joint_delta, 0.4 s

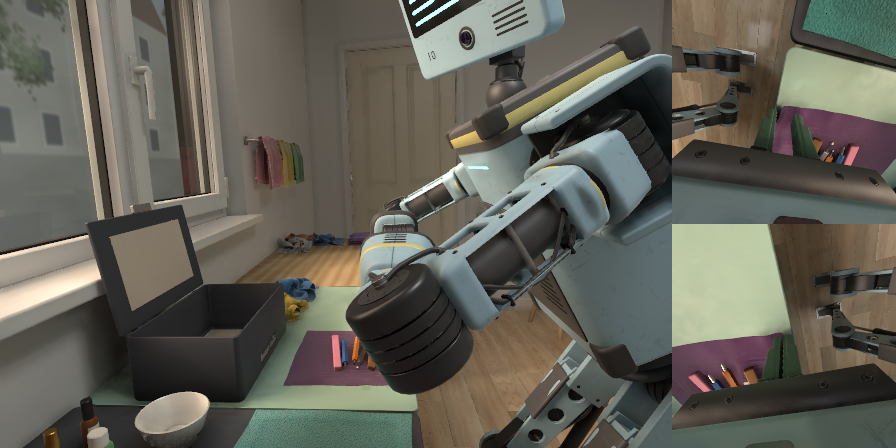R joints 86 33 -91 129 59 -92 5, 313 -100 17, 0 0 -100, -100 -1 0, 2. L joints 86 34 -89 131 61 -94 5, 311 103 31, 0 0 -100, 100 -1 0, 22. Torso joints 409. Base. Camera 332 792 389, 13 -98 -14, -99 -13 -5

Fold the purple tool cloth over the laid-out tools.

R500501500500500500499498 L526458528450542486485514
